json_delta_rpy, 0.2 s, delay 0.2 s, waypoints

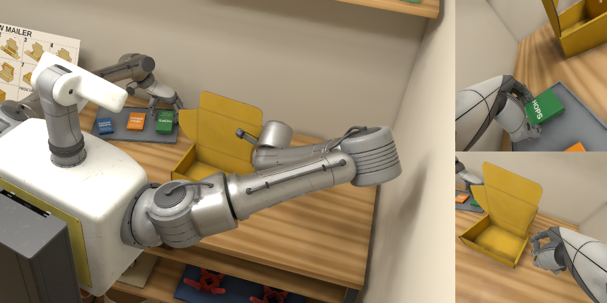R 540 -183 997, -23 24 -94, 97 10 -21, 0, tips 27 85 102, 31 119 131, 5 44 70, -11 41 63. L 777 283 835, 0 0 -100, -48 88 0, 51, tips 13 -19 134, 25 -86 135, 6 -87 135, -11 -87 131. Base. Camera -522 -645 2111, 66 34 -67, 50 -86 6

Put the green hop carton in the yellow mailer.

{"right": {"position": {"x": -0.1, "y": 0.3, "z": 0.7}, "rotation": {"roll": -0.2, "pitch": 0.0, "yaw": 0.3}, "thumb": {"thumb_x": 0.2, "thumb_y": -0.1, "thumb_z": 0.7}, "middle": {"middle_x": 0.4, "middle_y": -0.9, "middle_z": -0.3}, "ring": {"ring_x": 0.1, "ring_y": 0.0, "ring_z": 0.2}}, "left": {"position": {"x": 0.0, "y": 0.0, "z": 52.0}, "rotation": {"roll": -0.1, "pitch": 0.0, "yaw": 0.0}, "grip": 0.35, "thumb": {"thumb_x": 0.0, "thumb_y": -17.0, "thumb_z": -3.0}, "index": {"index_x": -0.7, "index_y": 9.9, "index_z": -1.0}, "middle": {"middle_x": 0.0, "middle_y": 4.6, "middle_z": -0.5}, "ring": {"ring_x": 0.1, "ring_y": 3.9, "ring_z": 0.2}}, "base": {"forward": 0.6, "left": 0.3, "turn_left": 0.0}}
